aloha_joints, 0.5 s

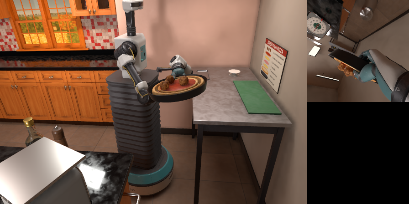R joints 37 23 98 -48 -89 -124, 463 -550 377, 15 -90 41, 26 -37 -89, 29, tips 16 35 121, 22 79 125, 4 80 125, -12 79 122, -27 74 109. Torso joints 400. Base. Camera 710 -1409 740, -34 82 -46, 93 35 -5
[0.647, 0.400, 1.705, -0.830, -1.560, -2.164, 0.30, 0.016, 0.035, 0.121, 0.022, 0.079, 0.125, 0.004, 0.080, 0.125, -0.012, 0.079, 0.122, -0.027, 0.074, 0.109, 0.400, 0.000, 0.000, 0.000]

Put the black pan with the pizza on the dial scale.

[0.639, 0.404, 1.704, -0.844, -1.538, -2.150, 0.15, 0.017, 0.044, 0.119, 0.020, 0.057, 0.120, 0.004, 0.065, 0.121, -0.012, 0.075, 0.121, -0.028, 0.072, 0.109, 0.400, 0.003, -0.002, -0.008]
